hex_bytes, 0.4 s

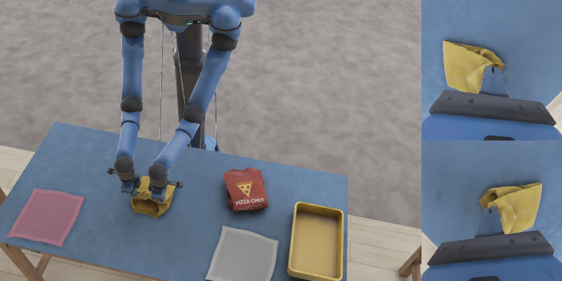R -327 1581 1008, 5 100 4, 20 -5 98, 3. L -200 1582 978, -2 100 6, -21 5 -98, 3. Base. Camera 1691, 1 77 64, 100 -1 0

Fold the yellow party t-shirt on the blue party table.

7FF800819800800800FEC801801818800800800FF8800800800
